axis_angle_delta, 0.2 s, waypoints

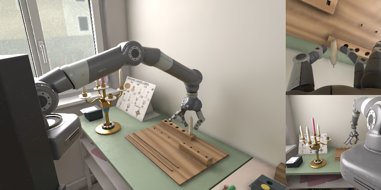R 536 -555 862, 0 0 -100, 48 88 0, 39, tips 0 -32 176, 30 122 159, 0 30 178, -30 125 157. Base. Camera -496 -482 1405, 93 18 -33, 18 -98 -5

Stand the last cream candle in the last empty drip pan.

position: 0.0 0.0 0.0; gripper: 3.1; thumb: 0.0 0.5 0.0; index: 0.0 0.2 -0.2; middle: 0.0 -0.4 0.0; ring: 0.0 0.0 0.0
base: 0.0 0.0 0.0
